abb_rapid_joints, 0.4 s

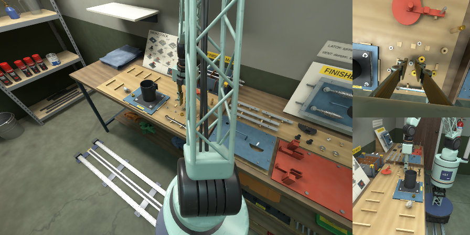R joints 54 29 131 0 20 36, 360 -448 58, 0 0 -100, -100 0 0, 28. Torso joints 105. Base. Camera 23 144 678, 37 -56 -74, -83 -55 0
MoveAbsJ [53.6,29.2,131.0,0.1,20.0,36.2], vmax, fine, tool0;
g_MoveTo 28.3;
Set_torso [105.2];
Set_base [0.0,0.0,0.0];

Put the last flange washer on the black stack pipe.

MoveAbsJ [53.0,30.9,132.6,0.0,16.6,36.8], vmax, fine, tool0;
Set_base [-0.1,-0.1,0.0];
